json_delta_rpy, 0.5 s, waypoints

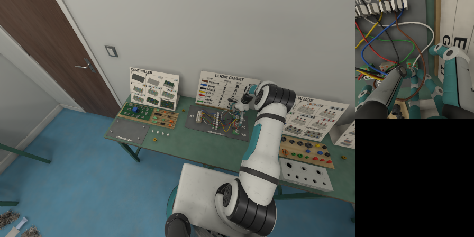R 718 -103 917, 1 0 -100, 47 -88 0, 3, tips 0 -3 144, 59 -19 147, 7 9 147, -8 11 148, -110 -35 131. Base. Camera 11 204 1761, 53 14 -83, 25 -97 0

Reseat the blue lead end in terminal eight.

{"arm": {"position": {"x": -1.6, "y": 0.1, "z": -6.4}, "rotation": {"roll": 0.1, "pitch": 0.1, "yaw": 0.0}, "grip": 0.00, "thumb": {"thumb_x": 0.0, "thumb_y": 8.2, "thumb_z": -5.2}, "index": {"index_x": -0.2, "index_y": 0.0, "index_z": 0.0}, "middle": {"middle_x": -6.4, "middle_y": -5.3, "middle_z": -4.2}, "ring": {"ring_x": 6.6, "ring_y": -8.2, "ring_z": -5.2}, "little": {"little_x": -1.3, "little_y": -0.4, "little_z": -1.2}}, "base": {"forward": 0.1, "left": -0.1, "turn_left": 0.0}}
